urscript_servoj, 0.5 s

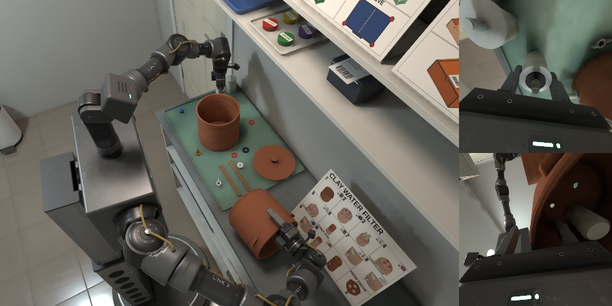R joints 72 51 -108 84 -2 70 -35, 484 -206 204, -27 96 -7, 1 -7 -100, 70. L joints 90 43 -127 44 -62 26 -100, 584 578 96, 0 0 -100, -30 -95 0, 54. Torso joints 854. Base. Camera 152 -627 1317, 22 54 -81, 93 -36 1
servoj([1.2622, 0.8928, -1.8818, 1.4592, -0.0389, 1.2221, -0.6097]) # right
rq_move(94) # right
servoj([1.5674, 0.7425, -2.2192, 0.7697, -1.0830, 0.4452, -1.7395]) # left
rq_move(130) # left
set_torso([0.854])
set_base([0.000, 0.000, 0.0000])

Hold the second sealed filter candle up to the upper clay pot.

servoj([1.3356, 0.9544, -1.8553, 1.2999, -0.0938, 1.4569, -0.5470]) # right
servoj([1.7429, 0.9685, -1.9221, 1.0963, -1.1723, 0.3781, -1.5725]) # left
rq_move(153) # left
set_torso([0.852])
